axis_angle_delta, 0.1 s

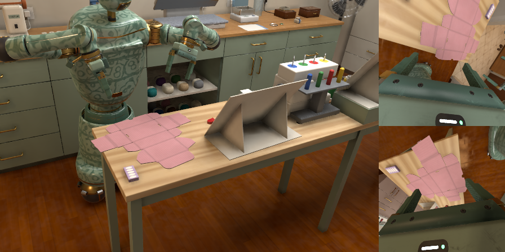R 535 -213 951, 23 21 -95, -96 22 -19, 110. L 553 114 956, 17 -45 -88, 2 -89 46, 110. Base. Camera 1653 -669 1515, -67 53 -52, 59 80 5

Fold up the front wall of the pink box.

right position: 0.0 0.0 0.0
left position: 0.0 0.0 0.0
base: 0.9 -5.4 4.5
